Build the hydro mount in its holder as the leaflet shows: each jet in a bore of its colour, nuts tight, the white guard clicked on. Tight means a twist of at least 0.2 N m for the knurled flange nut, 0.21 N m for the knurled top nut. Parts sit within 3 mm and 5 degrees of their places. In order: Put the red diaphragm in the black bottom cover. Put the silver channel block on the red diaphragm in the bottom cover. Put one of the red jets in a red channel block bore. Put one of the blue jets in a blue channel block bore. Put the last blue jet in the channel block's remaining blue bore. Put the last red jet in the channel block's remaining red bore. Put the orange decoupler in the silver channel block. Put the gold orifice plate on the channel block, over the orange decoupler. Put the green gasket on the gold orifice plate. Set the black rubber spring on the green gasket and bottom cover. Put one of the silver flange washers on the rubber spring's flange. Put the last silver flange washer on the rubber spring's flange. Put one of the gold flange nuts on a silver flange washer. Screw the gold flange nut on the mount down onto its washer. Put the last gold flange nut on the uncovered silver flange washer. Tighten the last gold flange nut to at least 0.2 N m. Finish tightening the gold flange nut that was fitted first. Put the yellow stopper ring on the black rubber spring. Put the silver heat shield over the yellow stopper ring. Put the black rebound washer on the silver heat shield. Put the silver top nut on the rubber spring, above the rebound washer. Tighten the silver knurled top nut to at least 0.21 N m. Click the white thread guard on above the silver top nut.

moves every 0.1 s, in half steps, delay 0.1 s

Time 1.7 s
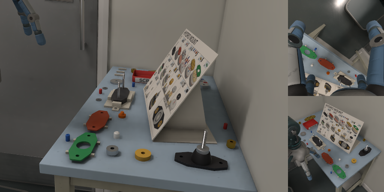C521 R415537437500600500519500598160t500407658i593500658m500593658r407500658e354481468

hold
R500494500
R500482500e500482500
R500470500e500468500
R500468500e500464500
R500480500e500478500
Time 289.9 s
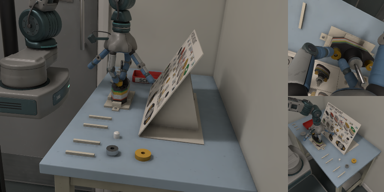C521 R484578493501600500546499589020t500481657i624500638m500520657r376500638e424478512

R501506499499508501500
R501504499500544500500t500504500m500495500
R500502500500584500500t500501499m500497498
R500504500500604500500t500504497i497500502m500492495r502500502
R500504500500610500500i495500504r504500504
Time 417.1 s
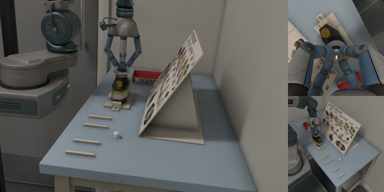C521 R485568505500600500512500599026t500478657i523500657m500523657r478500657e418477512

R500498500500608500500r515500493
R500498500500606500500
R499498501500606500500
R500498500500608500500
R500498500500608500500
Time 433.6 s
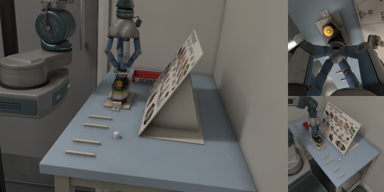C521 R485569505499600500518500402025t500478657i522500657m500522657r478500657e419476514

R500496500500608500500
R500498500500606500500
R500498500499606499500
R500496500499608499500
R500496500500608500500
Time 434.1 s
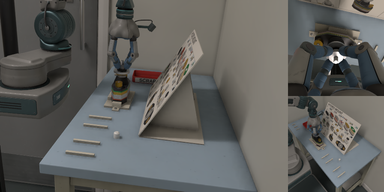C521 R485569505500600500423500437025t500478657i522500657m500522657r478500657e419476515

R500496500500600500500t500506498i488500495m500488495r512500495
R500496500500564500500t500502499i496500498m500496498r504500498
Rt500499500i501500500m500501500r499500500
R501496499500504500500t500497500i503500500m500503500r497500500
Rt500495500i505500500m500505500r495500500
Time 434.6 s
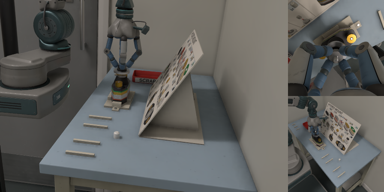C521 R485569505500600500401500490028t500476657i524500658m500524658r477500658e419476515

hold
Rt500498500m500503500r496500500
Rt500499500i502500500
R499502501500492500500m500501500
R499500501500454500500
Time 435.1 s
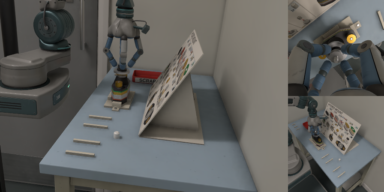C521 R485568505500600500401500490037t500472657i528500658m500528658r472500658e419476515

R500500500500414500500
R501500499500394500500
R501500499500390500500e501498504
R499500499500390500500t500499501
R497500500500390500500
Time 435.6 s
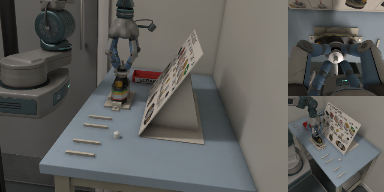C521 R485569505500600500439500421038t500472657i529500658m500528658r471500658e419476515

R501500499500388500500
R501500499500388500500
R499500501500390500500
R500500500500390500500
R501500499501390501500
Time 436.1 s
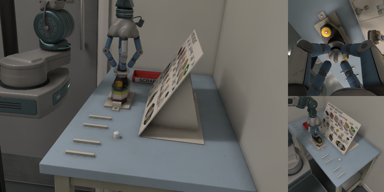C521 R485569505500600500535500406039t500471658i529500658m500528658r471500658e419476515

R500500500501390501500
R500500500500388500500
R500498500500388500500
R500498500500390500500e500500503
R500500500500390500500
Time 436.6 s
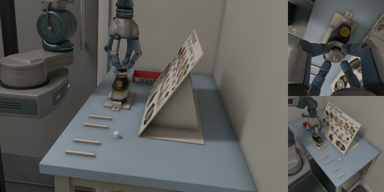C521 R485568505500600500598500480039t500471658i529500658m500528658r471500658e419476514

R499500501500390500500
R501500499500390500500
R501500499500390500500
R499500499499388499500
R497500500499388499500
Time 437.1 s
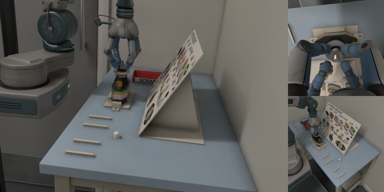C521 R485569505500600500576500564039t500471658i529500658m500528658r471500658e419476514

R500500500500390500500
R500500500499390501500e503498500
R500500500500390500500
R499500501500390500500
R501500499500390500500
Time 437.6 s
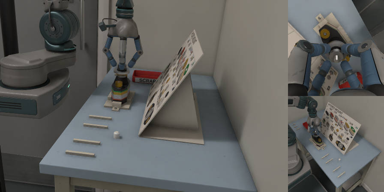C521 R484569505500600500476500597039t500471658i529500658m500528658r471500658e418476512

R501500499500390500500
R500500500500396500500
R500500500500434500500
R500500500500474500500
hold
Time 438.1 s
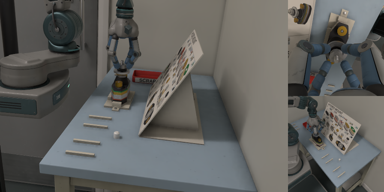C521 R485569505500600500414500551039t500471658i529500658m500528658r471500658e418477510

hold
hold
R499504499t500506500i494500500m500494500r506500500
R499506499
R500506500t500507500i494500500m500494500r506500500
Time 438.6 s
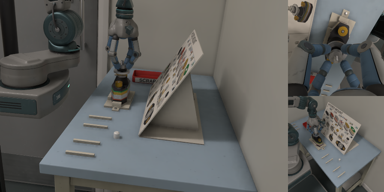C521 R485569505500600500414500550031t500475658i525500658m500525658r475500658e418477510

R501504499500508500500t500507500i494500500m500494500r506500500
R500502500500546500500t500501499i494500499m500499499r506500499
R500500500500586500500t500505498i493500497m500492497r507500497
R500502500500608500500t500513493i482500490m500481490r518500490
R500502500500612500500t500520489i473500483m500471483r528500483
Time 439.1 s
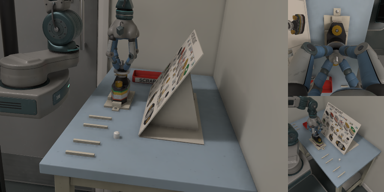C521 R485570505500600500450500586025t500478658i522500658m500522658r478500658e418477511

R500500500500610500500t500521489i471500482m500470482r530500482
R500498500500610500500t500520489
R500498500500612500500
R500498500500612500500
R500498500500610500500
